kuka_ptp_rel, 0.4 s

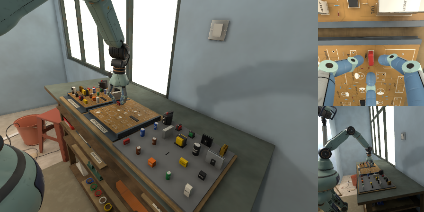R joints -24 42 92 -2 39 57, 483 235 863, 0 3 -100, 86 -52 -2, 32, tips 0 -24 146, 21 12 147, -21 12 147. Torso joints 291. Base. Camera 64 -404 1197, 69 59 -42, 68 -73 9

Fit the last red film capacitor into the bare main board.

PTP_REL {A1 4.56, A2 -8.08, A3 12.59, A4 -0.10, A5 -4.64, A6 9.00}
GRIP(32.1)
